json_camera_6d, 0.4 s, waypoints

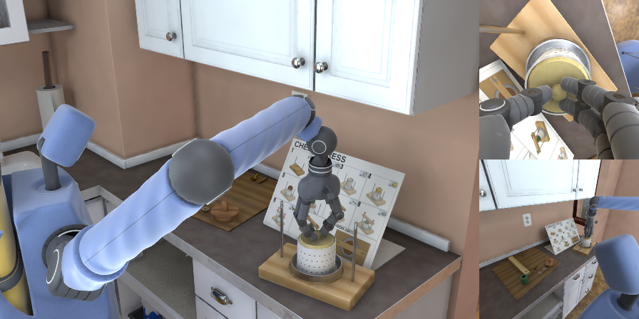R 207 191 1479, 2 90 45, -99 9 -15, 8, tips 0 -20 177, 15 11 177, -15 10 177. Base. Camera 1826, -3 -92 -39
{"arm": {"position": [0.207, 0.191, 1.479], "rotation": [0.170, 0.437, -0.884, -0.985, 0.089, -0.145], "gripper": 0.008, "thumb": [0.000, -0.020, 0.177], "index": [0.015, 0.011, 0.177], "middle": [-0.015, 0.010, 0.177]}, "base": [0.000, 0.000, 0.000]}

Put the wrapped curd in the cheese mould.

{"arm": {"position": [0.208, 0.221, 1.492], "rotation": [0.168, 0.440, -0.882, -0.986, 0.091, -0.143], "gripper": 0.000, "thumb": [0.000, 0.000, 0.168], "index": [0.015, -0.005, 0.170], "middle": [-0.015, -0.010, 0.167]}, "base": [0.000, 0.000, 0.000]}
